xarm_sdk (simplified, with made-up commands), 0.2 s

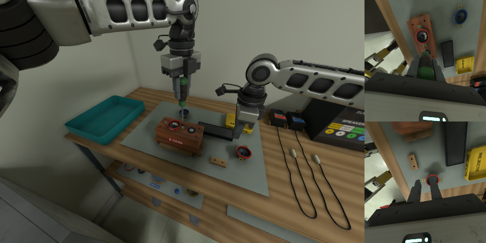R 425 -185 995, 0 -1 -100, 94 -35 1, 22. L 499 5 1102, 1 -1 -100, 65 -76 1, 29. Base. Head 0 40. Camera 124 1 1294, 77 1 -64, 1 -100 0
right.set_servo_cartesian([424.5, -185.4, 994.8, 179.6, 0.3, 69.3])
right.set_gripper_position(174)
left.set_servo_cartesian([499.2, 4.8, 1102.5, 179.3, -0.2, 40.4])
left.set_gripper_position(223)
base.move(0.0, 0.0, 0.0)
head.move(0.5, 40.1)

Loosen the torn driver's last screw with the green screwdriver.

right.set_servo_cartesian([424.9, -185.6, 994.2, 179.6, 0.3, 69.3])
left.set_servo_cartesian([498.3, 4.9, 1097.0, 179.6, 0.7, 70.9])
left.set_gripper_position(0)
